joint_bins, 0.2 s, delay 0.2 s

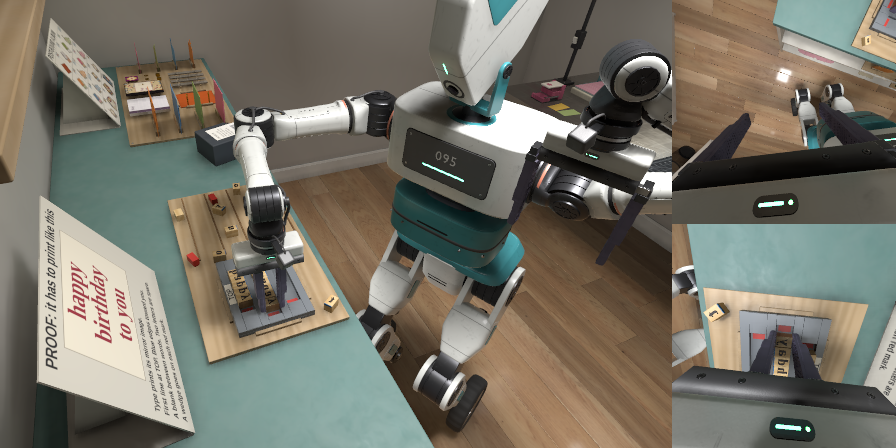R joints 90 33 -88 88 -90 92 -6, 508 -156 43, 0 0 -100, 87 -48 0, 29. L joints 153 57 -103 110 -42 115 -120, 280 265 335, 0 0 -100, 0 -100 0, 128. Torso joints 263. Base. Camera 928 330 779, -61 -48 -63, -64 76 5

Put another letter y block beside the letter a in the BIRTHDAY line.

128 128 128 128 128 128 128 87 128 128 128 128 128 128 128 255 128 128 128 128
